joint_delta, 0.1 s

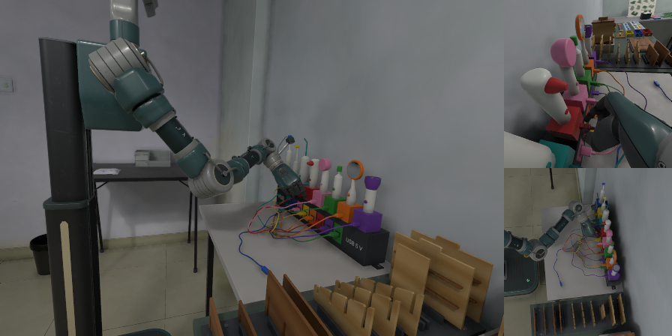R joints 37 5 -42 80 -20 -102 142, 644 -75 116, 64 4 -76, -10 -99 -13, 4, tips 12 35 123, 15 63 126, 7 45 63, -11 43 56, -22 41 51. Torso joints 769. Base. Camera 152 -821 355, 35 92 -17, 94 -34 6

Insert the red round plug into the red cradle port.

R496504498513499492496511t503490501i499504499m500498505r500498505l501497504 B500500499
